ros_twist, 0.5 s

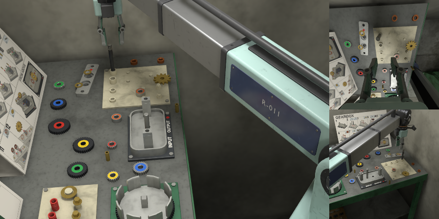R 834 -308 161, 0 0 -100, -80 -61 0, 35. Base. Camera -43 654 934, 47 -63 -62, -83 -56 -5

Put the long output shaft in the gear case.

twist: {linear: {x: 0.053, y: -0.039, z: -0.040}, angular: {x: 0.00, y: 0.00, z: 0.00}}
gripper: {position: 0.035}
cmd_vel: {linear: {x: 0.000, y: 0.000}, angular: {z: 0.000}}
